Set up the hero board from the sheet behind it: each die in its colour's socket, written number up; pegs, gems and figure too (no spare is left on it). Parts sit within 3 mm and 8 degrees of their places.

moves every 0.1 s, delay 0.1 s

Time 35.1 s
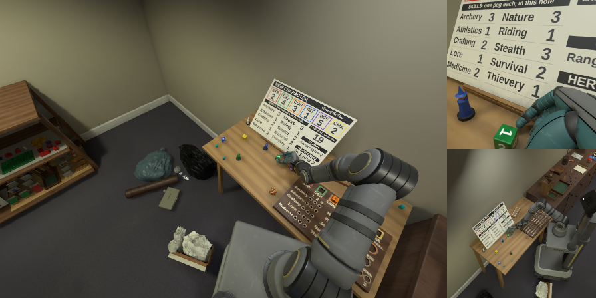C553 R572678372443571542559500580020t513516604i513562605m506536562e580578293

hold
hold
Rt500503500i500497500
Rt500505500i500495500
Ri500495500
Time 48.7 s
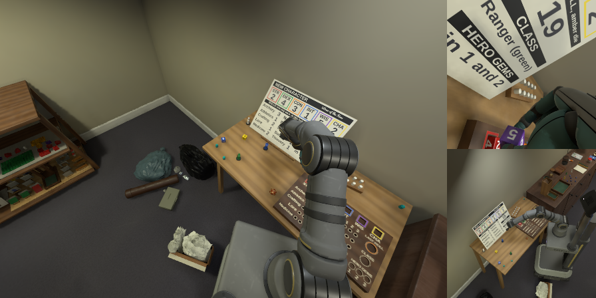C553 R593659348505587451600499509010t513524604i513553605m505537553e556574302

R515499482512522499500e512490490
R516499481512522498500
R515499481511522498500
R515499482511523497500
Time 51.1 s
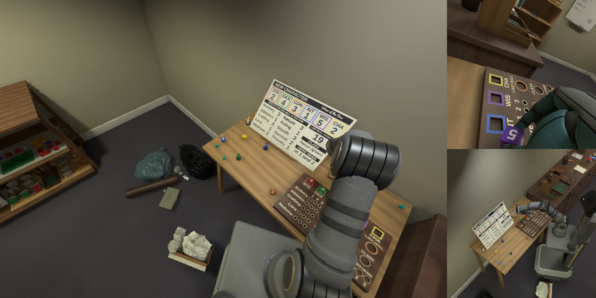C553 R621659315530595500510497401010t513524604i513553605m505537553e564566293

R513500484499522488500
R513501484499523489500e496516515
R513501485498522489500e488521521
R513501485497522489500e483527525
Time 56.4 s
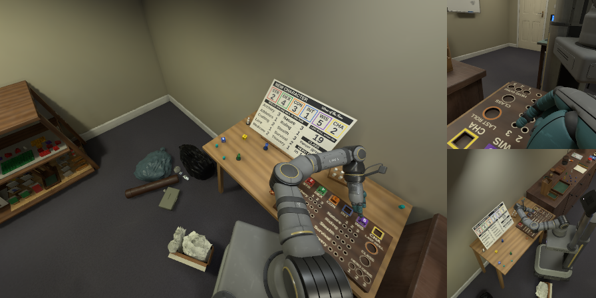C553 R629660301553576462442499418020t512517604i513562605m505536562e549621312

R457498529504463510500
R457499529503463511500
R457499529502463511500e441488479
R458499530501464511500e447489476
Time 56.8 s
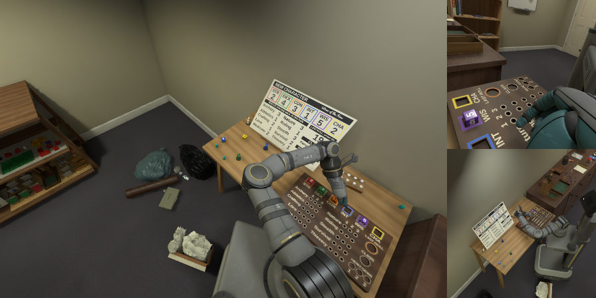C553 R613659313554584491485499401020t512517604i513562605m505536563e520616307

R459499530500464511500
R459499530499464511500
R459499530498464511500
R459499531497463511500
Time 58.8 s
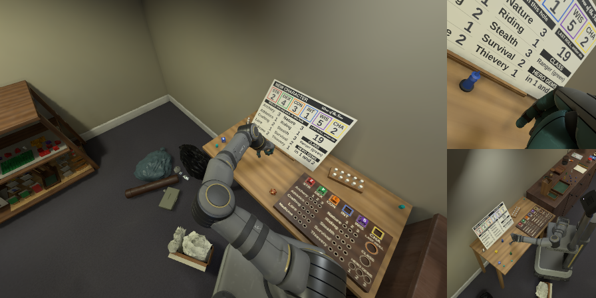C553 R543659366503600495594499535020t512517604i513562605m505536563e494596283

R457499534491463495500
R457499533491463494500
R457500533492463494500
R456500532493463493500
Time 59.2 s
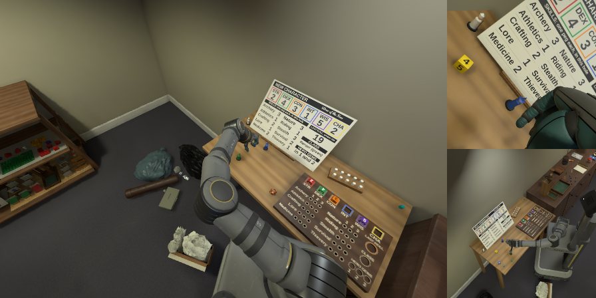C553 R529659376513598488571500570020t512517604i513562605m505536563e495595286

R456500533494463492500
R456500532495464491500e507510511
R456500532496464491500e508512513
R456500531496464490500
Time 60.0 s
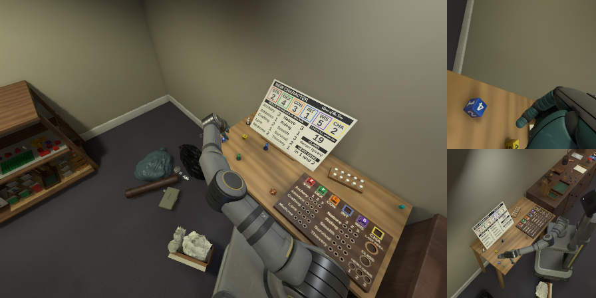C553 R501660397541591501498500600020t512517604i513562605m505536563e502602295

R477528517501480495500
R487534510501488497500
R494531505
R499522501
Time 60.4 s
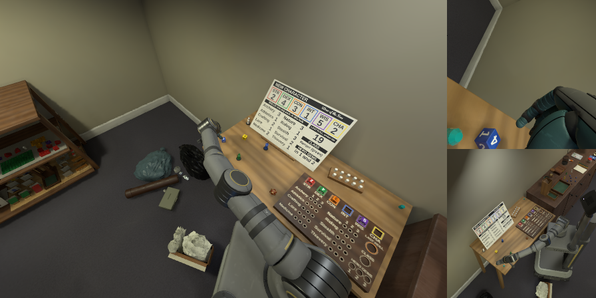C553 R495668402545589509480500598020t512517604i513562605m505536563e506609299

hold
R501504500
hold
hold
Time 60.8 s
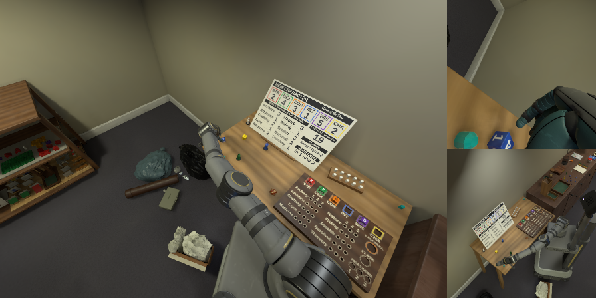C553 R495672402545589510479500598020t512517604i513562605m505536563e508613300

hold
R502503500
R504507501500501501500
R506511502
R508513502
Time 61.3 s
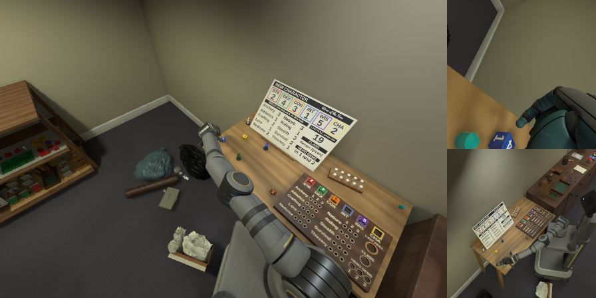C553 R495674402544589509479500598020t512517604i513562605m505536563e509614300

R507512502
R506510501
R504506500500500500500
hold
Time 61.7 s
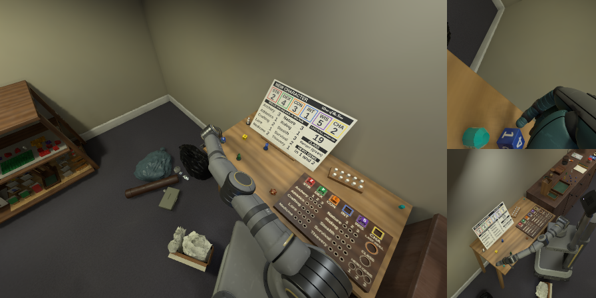C553 R497678403544589509480500598020t512517604i513562605m505536563e510616301

hold
hold
R501499500
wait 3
Rt500505500i500495500
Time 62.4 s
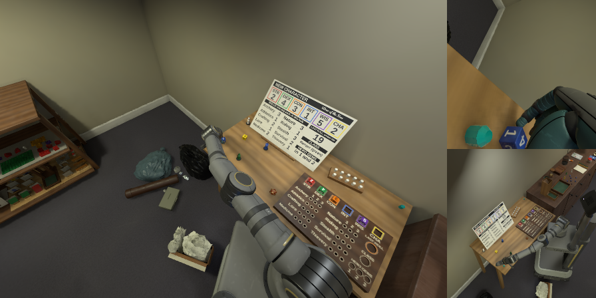C553 R498678403544589509480500598020t512517604i513562605m505536563e510617301

hold
Ri500495500
Rt500504500i500495500
Ri500495500
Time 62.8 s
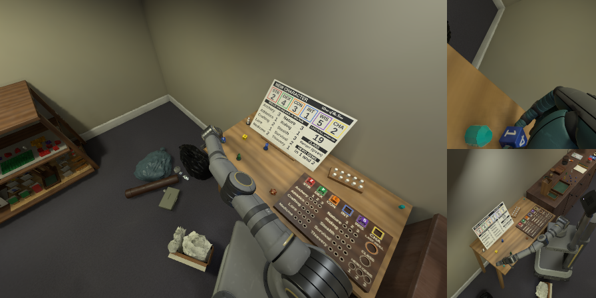C553 R498678403544589509480500598013t512521604i513557605m505536563e510617301

Rt500503500i500495500
Rt501500500i500498500
Rt501504499i501495498m500500499
Rt501509498i501491497m500500497
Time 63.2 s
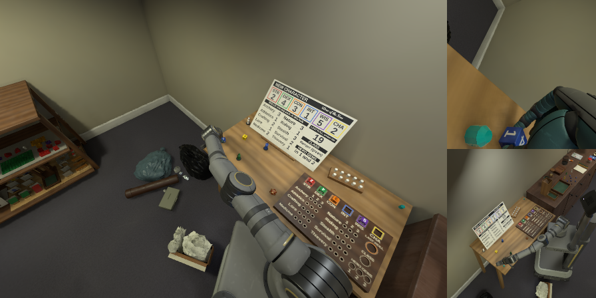C553 R498678403544589509480500598011t513522604i513554606m505536562e510616301

Rt501511497i502490497
R501495500i501491497m500500497
R501487500t500511497i501490497m500500497
R501474500
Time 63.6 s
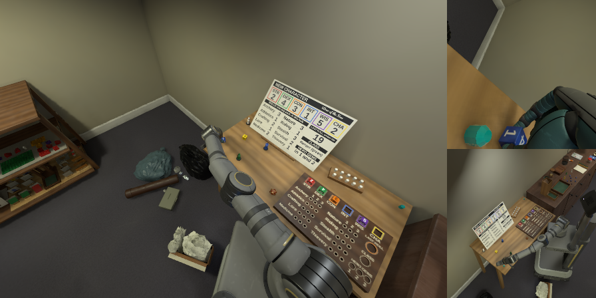C553 R498677403544589509480500598009t513524604i513553605m505536559e510616301

R503460499500501500500m500500497
R513453496499506504500
R532454491499515509500e487459489
R550466486499524514500m500500498
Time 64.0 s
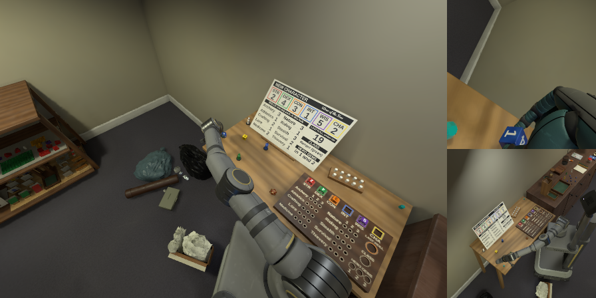C553 R499666402543590508483500599009t512524604i513553605m506536556e507609300

R563480482500530517500
R568491479501532519500
R569497478503533519500m500501498
R569499476505533519500
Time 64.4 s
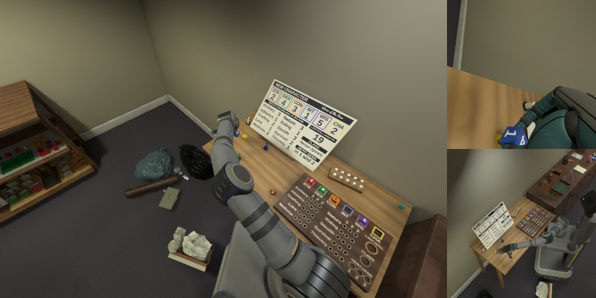C553 R521659396522597496519499598009t512524604i513553605m506537554e505593295

R569499474506533518500
R568499472508533518500e508475495
R567499470510533517500e509476495
R566500467511533516500e509477494
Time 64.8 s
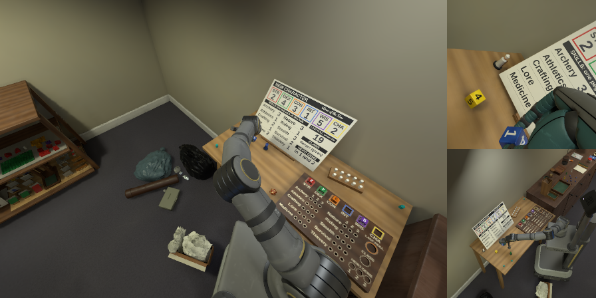C553 R542659387500600500554499584009t512524604i513553605m506537553e508584294

R564500465513533514500
R563500462514533513500
R562500459515533512500
R560500456516533511500
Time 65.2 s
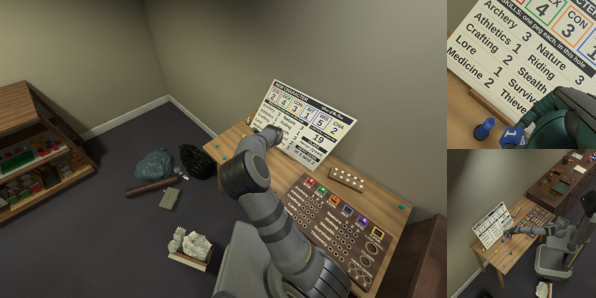C553 R562659376488598518581499559009t512524604i513553605m506537553e512576292

R558501454517532509500
R557502451518533507500
R556502448518533505500
R554501446519533504500
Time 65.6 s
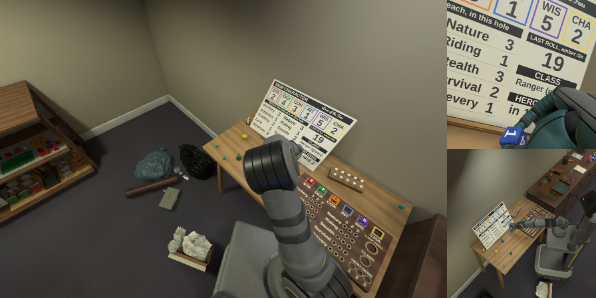C553 R580660362490590542597499525009t512524604i513553605m506537553e527563289

R552500445519532502500
R550500443520532500500
R548501442520532498500
R547501440520533496500
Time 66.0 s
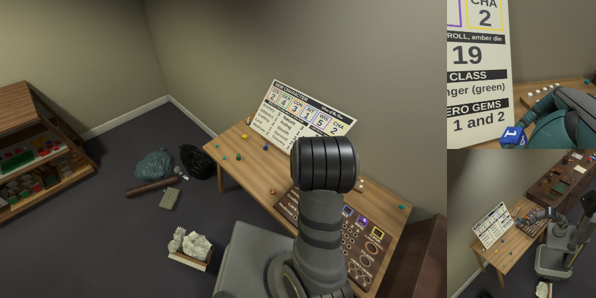C553 R597659344508579561599499489009t512524604i513553605m506537553e541557286

R546502438519533495500
R546502437518533493500
R545502436517533491500
R543504438516532490500
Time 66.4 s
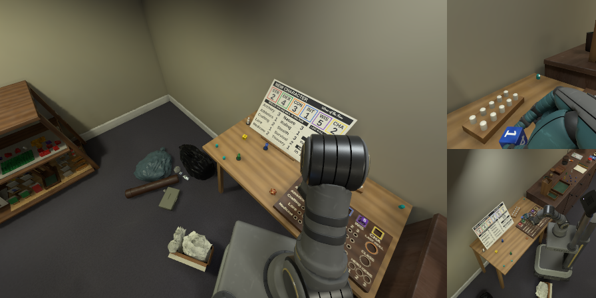C553 R613659324537563568589499454009t512524604i513553605m506537553e546560290

R540507440515530489500
R534514450512525490500
R525524463508519492500
R515530479505512495500
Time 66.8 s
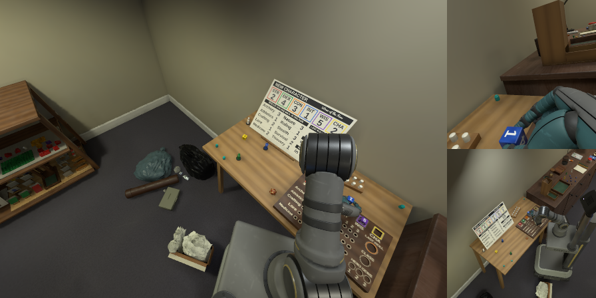C553 R626663307562548562571499429009t512524604i513553605m506537553e550570299

R507529490e505535523
R503521496
R501511499
hold
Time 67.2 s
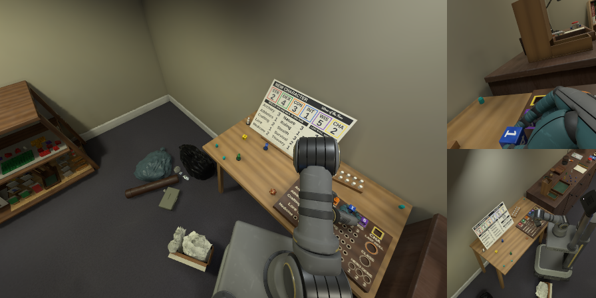C553 R627671304567545559567499426009t512524604i513553605m506537553e552579305

R500501500
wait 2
R500501501
R500503501500501500500
R501505501
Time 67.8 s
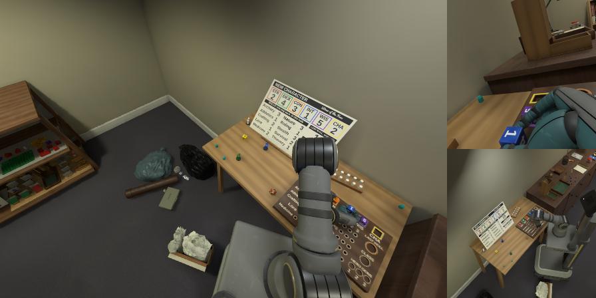C553 R627671304567545559567499425009t512524604i513553605m506537553e552580305

R501506501
R501507501500501500500
R500507500
hold
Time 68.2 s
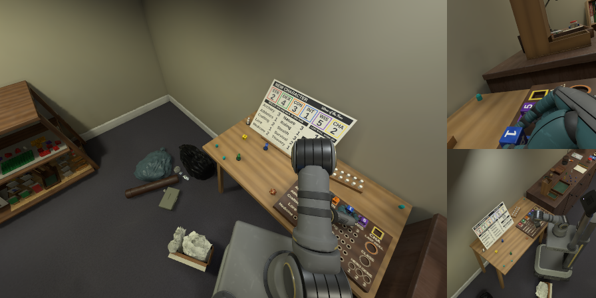C553 R627673304568545558566499425009t512524604i513553605m506537553e552582306

hold
R501501500
hold
hold
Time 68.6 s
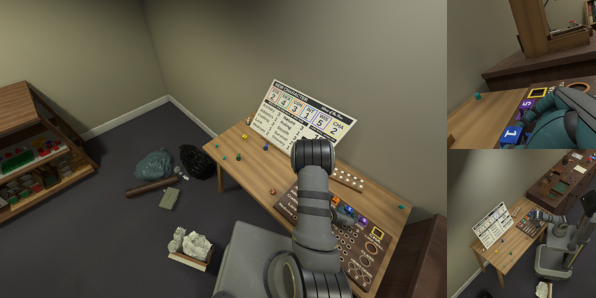C553 R628674304568545558566499425009t512524604i513553605m506537553e552583307

hold
Rt501505499i501495499
Rt500501500i500499500
Rt500499500i500501500
Rt500498500i500501500
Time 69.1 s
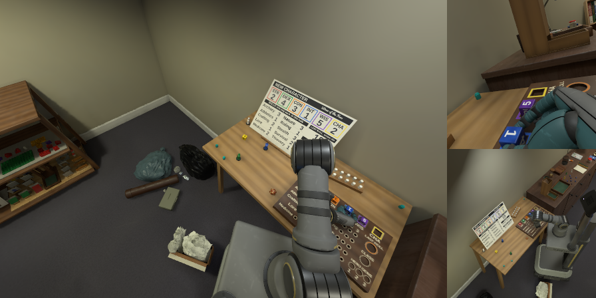C553 R628674304568545558566499425011t512523604i513554605m506537553e552583307

Rt500498500i500502500
Rt500497500i500503500
Rt500495500i500506500m500499503
R500500500m500500505
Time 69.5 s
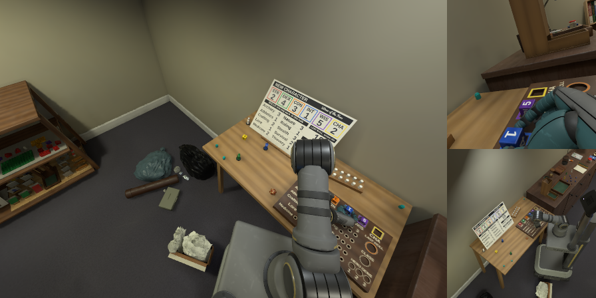C553 R628674304568545558566499425015t512520604i513557605m506537553e552583307

Rm500500506
Rt501499500m500500505
Ri500501500m500500505
hold
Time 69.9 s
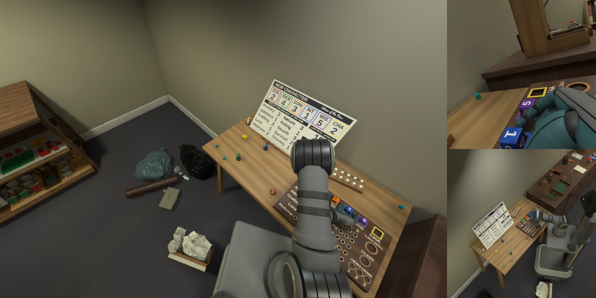C553 R627674304568545558566499425020t512517604i513562605m506537560e552583307

R501496500
R501488500
R499476502500499500500
R496464506499497501500
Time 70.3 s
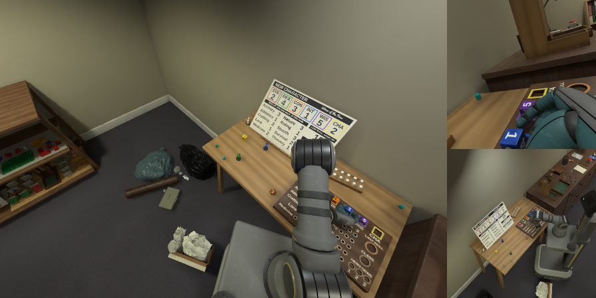C553 R628672304568545558566499425021t513517604i513562605m506537562e552580305

R486462517498492502500
R473468533497484503500
R461480549495476504500
R454489559494471505500
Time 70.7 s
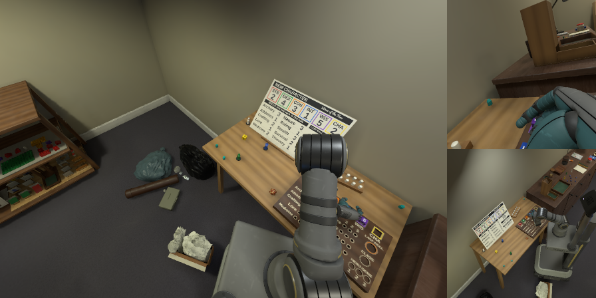C553 R624662309562547562571499430021t513517604i513562605m506537562e549569299

R450495563493469505500
R449498564493469505500
R448499564493469504500
R448499564492468503500
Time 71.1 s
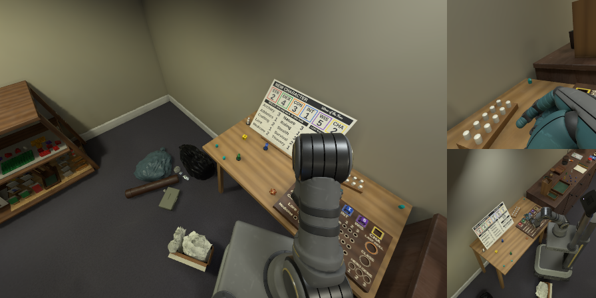C553 R605660331534556576592499460021t513517604i513562605m506537562e542562292

R447499564492468502500
R446498564491468501500
R446498564491468501500e491500498
R445498564491467500500
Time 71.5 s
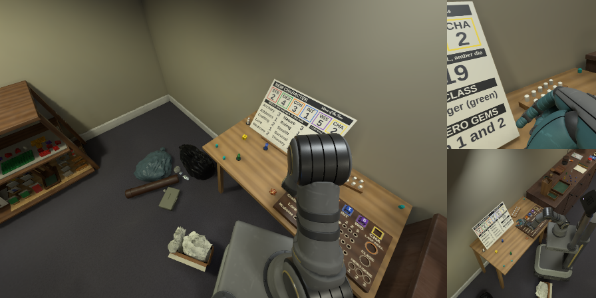C553 R587660352505564577600499494021t513517604i513562605m506537562e539561290

R445499563491467500500
R444499562492467499500
R444499562492468498500
R443498562492467497500
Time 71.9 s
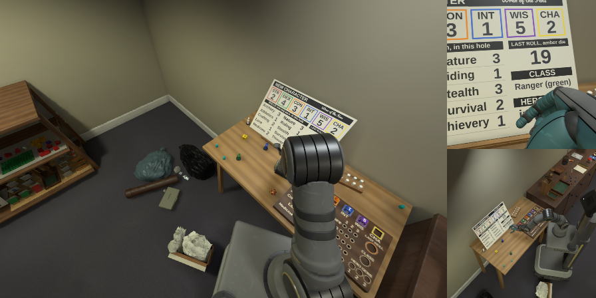C553 R570660370482571568596499526021t513517604i513562605m506537562e538562292

R443499562492467496500
R442499561492467496500
R444501559493469495500
R448506555494471495500
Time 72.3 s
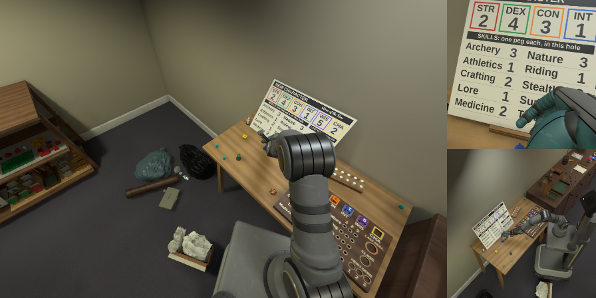C553 R548660392461578548578500563021t513517604i513562605m506537562e540569298

R459515544496476496500
R473526529498484498500
R487531515499492499500
R495529506500497500500
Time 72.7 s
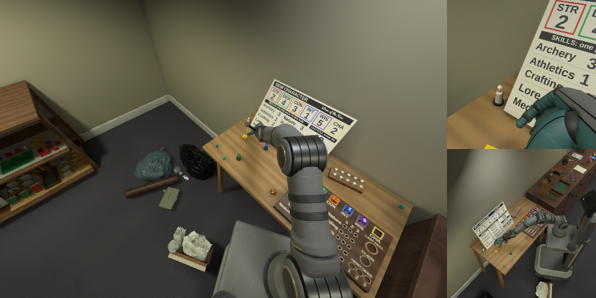C553 R534665405454583533559500581021t513517604i513562605m506537562e544580306

R499521502
hold
hold
hold
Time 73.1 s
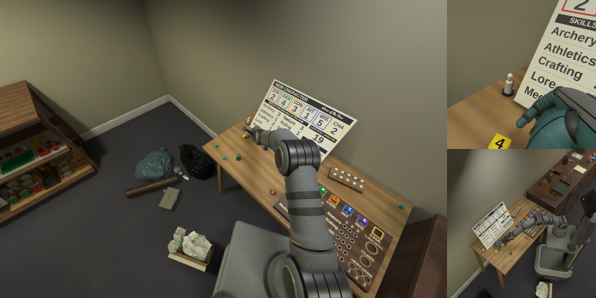C553 R533672406454583533558500582021t513517604i513562605m506537562e544584308

hold
R499503500
R496507501
R494511502
R493514504
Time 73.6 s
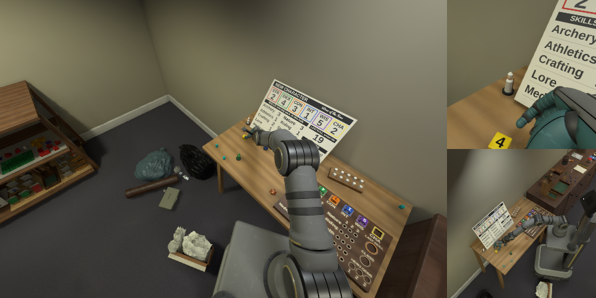C553 R532673406454582533558500582021t513517604i513562605m506537562e543586308

R493512504
R494510503
R497506502
R499503501
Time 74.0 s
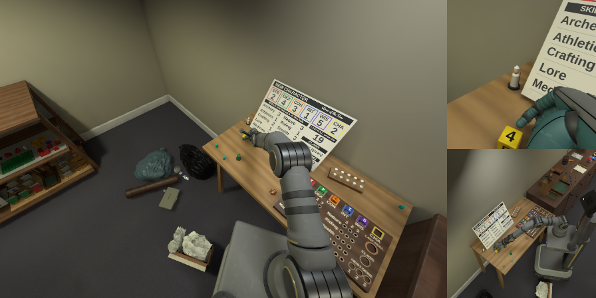C553 R530677407454582533558500582021t513517604i513562605m506537562e541590309

hold
hold
hold
Rt500505500i500495500
hold
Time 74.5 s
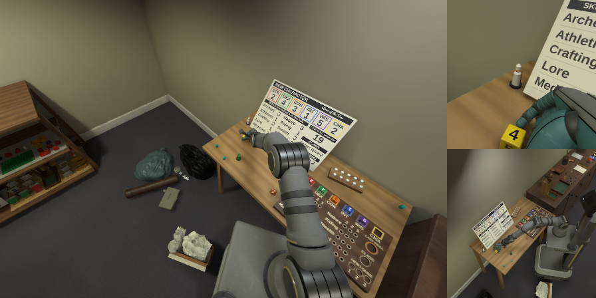C553 R530678408454582533558500582020t513517604i513562605m506537562e541590309

Ri500495500
Rt500504500i500494500
Rt500504500i500494500
Ri501494500
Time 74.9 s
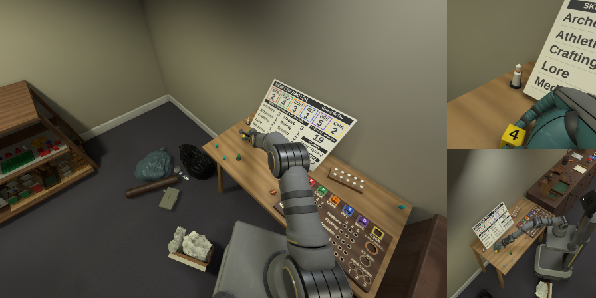C553 R530678408454582533558500582011t513522604i513555606m506537562e541590309

Rt500501500i501497499
Rt500505499i501494498m500500499
Rt500510497i501490496m500500497
Rt501511497
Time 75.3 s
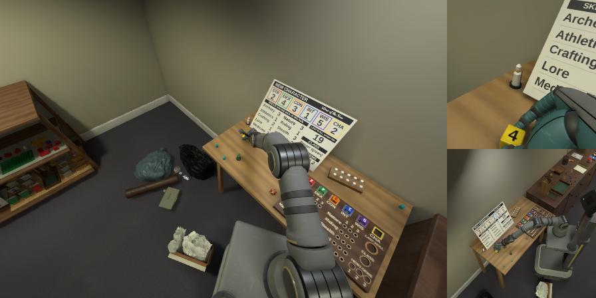C553 R530678408454582533558500582010t513523605i513553605m506537561e541590309

R501495500t501512497i501490497m500500497
R501488500m500500497
R501476499
R502464498i502489497m500500497
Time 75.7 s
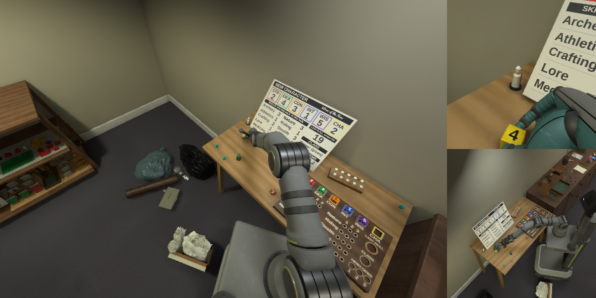C553 R530676408454582533558500582009t513524604i513553605m506537558e541589309

R507457488500503500500
R516457472500507500500
R525465454500512500500m500500498
R534479439500515500500
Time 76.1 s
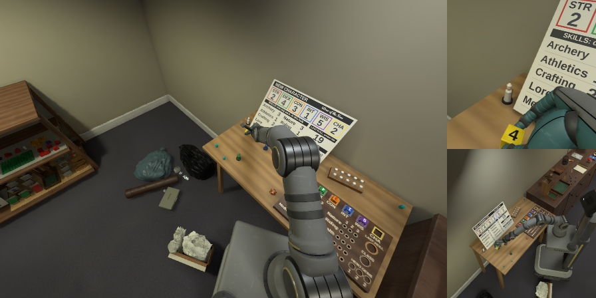C553 R534662401456582536563500578009t513524604i513553605m506537555e539575302

R539491431499518500500
R542498427499519500500m500501498
R542499426499520500500e488471467
R542500426500520500500e491474468
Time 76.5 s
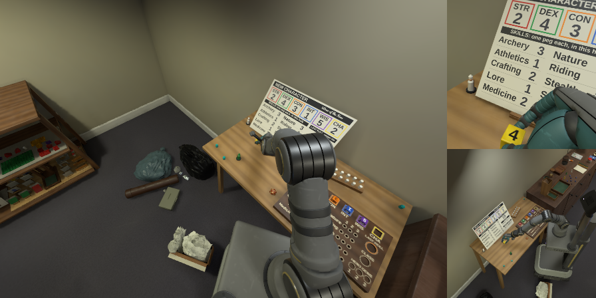C553 R546659379464582544577500564010t513524604i513553605m506538553e536562291

R542500426500519500500e495477469
R542501426500519500500e501480472
R538509432499518500500
R533522443499515500500
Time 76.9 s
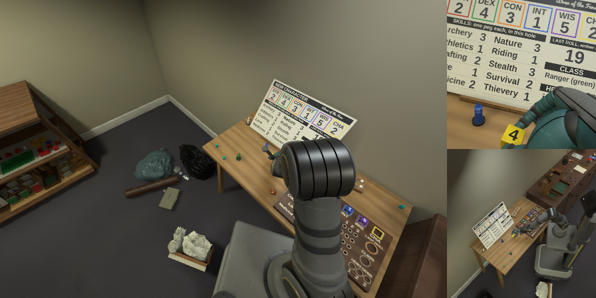C553 R560659356473582551589500546010t513524604i513553605m506538553e535555282

R524534459499511499500
R514540476
R506538489
R502531496500501500500
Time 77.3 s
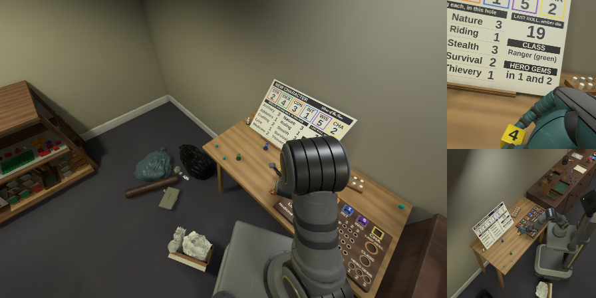C553 R565671345479583552593500538010t513524604i513553605m506538553e535560289

R501521499
hold
hold
hold
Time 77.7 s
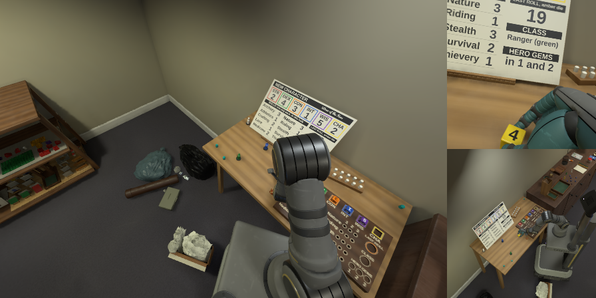C553 R566676345479582553593500537010t513524604i513553605m506538553e535565293

hold
hold
Rt502511497i501490497
R501499501
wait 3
